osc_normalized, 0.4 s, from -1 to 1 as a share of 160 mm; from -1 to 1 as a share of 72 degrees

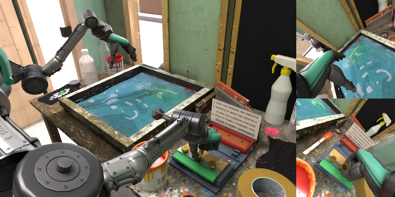R 520 -353 79, -1 1 -100, 96 28 0, 6, tips 14 32 124, 15 62 125, 7 44 64, -10 42 57, -21 41 52. L 556 125 234, 0 0 -100, -100 0 0, 96, tips 15 12 123, 21 -106 124, 4 -106 125, -13 -107 122, -28 -104 102. Base. Camera 118 -705 597, 48 72 -51, 81 -58 -7

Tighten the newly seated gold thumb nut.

[-0.012, 0.001, 0.001, 0.001, 0.007, -0.511, 1.00, 0.000, 0.000, 0.000, 0.000, 0.000, 0.000, 0.000, 0.000, 0.000, 0.000, 0.000, 0.000, 0.000, 0.000, 0.000, 0.000, 0.000, 0.000, 0.000, 0.000, 0.000, -1.00, 0.000, 0.000, 0.000, 0.000, 0.000, 0.000, 0.000, 0.000, 0.000, 0.000, 0.000, 0.000, 0.000, 0.000, 0.000, 0.000, 0.000, 0.000]
